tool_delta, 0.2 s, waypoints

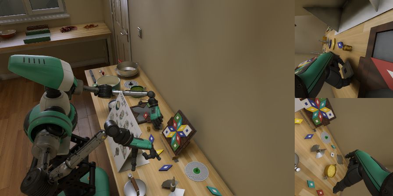R -16 753 575, 20 89 -41, 90 -1 43, 72, tips 15 -12 123, 15 106 124, 6 43 74, -10 40 66, -21 39 60. L 66 1057 1125, 46 88 -12, 24 0 97, 29, tips 15 -17 124, 15 -77 125, 6 -44 73, -10 -40 65, -21 -39 59. Base. Camera 1073, -1 59 81, 100 2 0

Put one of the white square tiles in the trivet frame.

R500500500500500500499t500500500i500500500m500500500r500500500l501500500 L500500500500500500484t501486498i501514498m501500497r500500497l501500497 B500500500
